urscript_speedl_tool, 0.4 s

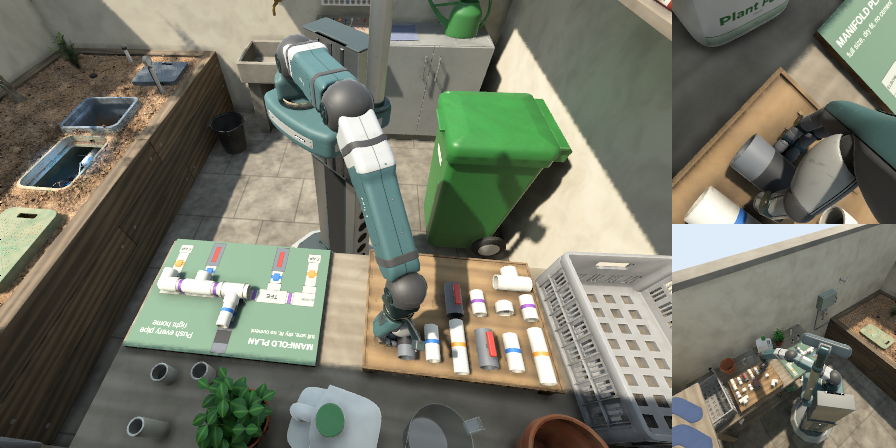R 149 765 235, 60 80 -7, -79 60 10, 45, tips 15 16 124, 24 77 125, 6 76 125. Base. Camera 1732, -2 79 61, 100 2 0

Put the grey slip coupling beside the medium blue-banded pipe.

speedl(in_tool([0.000, 0.002, 0.002, 0.00, 0.00, 0.00]), a=5)
rq_move(158)
set_thumb([0.000, 0.013, 0.000])
set_index([0.000, -0.012, 0.000])
set_middle([-0.001, -0.013, -0.001])
set_base([0.000, 0.000, 0.000])
